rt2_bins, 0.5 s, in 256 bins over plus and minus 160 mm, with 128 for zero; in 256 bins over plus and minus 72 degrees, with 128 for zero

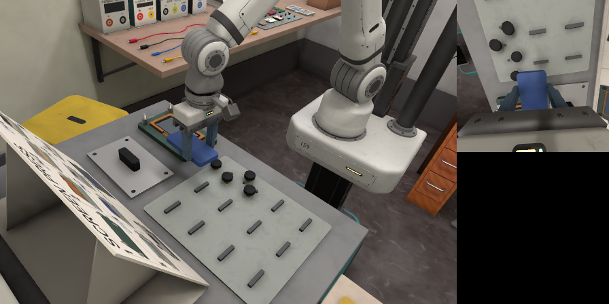R 517 -153 79, 1 0 -100, 100 -9 0, 57. Camera 943 222 544, -63 -44 -63, -64 76 11

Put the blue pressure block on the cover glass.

0 89 59 129 129 128 132 134
